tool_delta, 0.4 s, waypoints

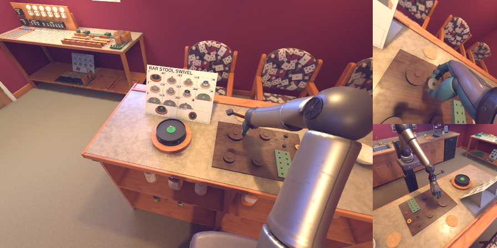R 299 668 575, 0 100 0, 45 0 89, 30, tips 15 23 124, 23 68 125, 7 69 126, -10 43 56, -22 41 51. Base. Camera 774, 0 73 68, 100 0 0

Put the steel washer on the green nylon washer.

R658442489500500469485t501514497i499495499m500491497r500500500l501499501
